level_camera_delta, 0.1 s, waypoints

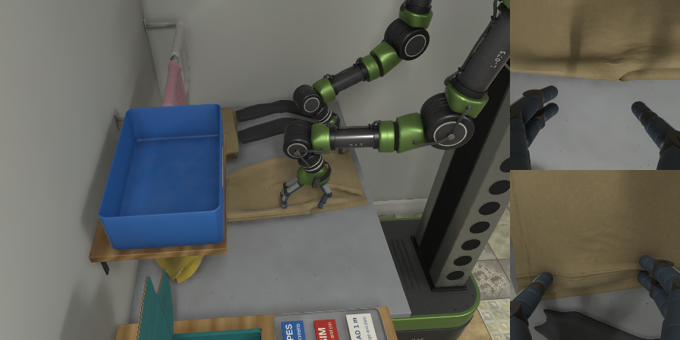R 206 981 1127, 0 100 0, -99 0 -13, 105, tips 0 -61 145, 12 61 146, -12 60 147. L 110 923 842, -21 98 -1, 98 21 4, 90, tips 0 54 146, 12 -53 147, -12 -53 147. Base. Camera 1001, -2 68 73, 100 3 0

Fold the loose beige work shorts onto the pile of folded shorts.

R500502509500494500499t500500500i500499500m500500500 L500500500501498500501t500500500i500500500m500500500 B500500500
